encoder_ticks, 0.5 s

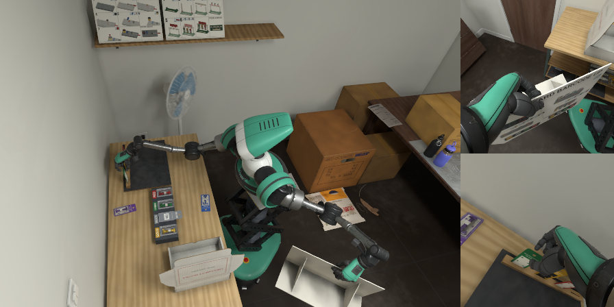R joints 60 26 -1 64 18 -77 2, 686 -433 133, 5 0 -100, 97 -24 4, 13, tips 15 27 125, 15 66 125, 6 44 75, -10 40 66, -21 39 60. L joints -60 33 111 82 102 -114 -15, -16 625 228, 4 -56 -83, -83 -47 28, 0, tips 15 -39 124, 21 -51 125, 5 -52 125, -12 -49 122, -27 -48 109. Torso joints 226. Base. Camera 771 893 1553, -37 -60 -71, -88 46 7
2727,2346,2041,2771,2253,1172,2068,13,15,27,125,15,66,125,6,44,75,-10,40,66,-21,39,60,1368,2419,3315,2985,3205,745,1883,0,15,-39,124,21,-51,125,5,-52,125,-12,-49,122,-27,-48,109,226,0,0,2048

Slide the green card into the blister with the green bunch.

2728,2346,2041,2770,2253,1172,2068,3,15,35,125,15,61,125,6,44,75,-10,40,66,-21,40,60,1367,2419,3316,2985,3205,745,1884,0,19,-67,111,19,-30,115,4,-49,124,-11,-45,119,-27,-48,109,226,0,0,2048
